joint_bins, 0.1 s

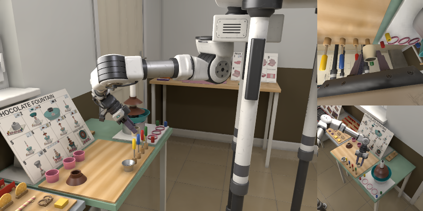R joints -43 94 114 104 52 76 -68, 586 -98 109, -59 -22 -78, 36 -93 0, 36. Torso joints 673. Base. Camera 176 947 562, 26 -92 -29, -96 -27 0

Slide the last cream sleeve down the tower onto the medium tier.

130 130 125 128 125 129 125 55 128 128 128 128
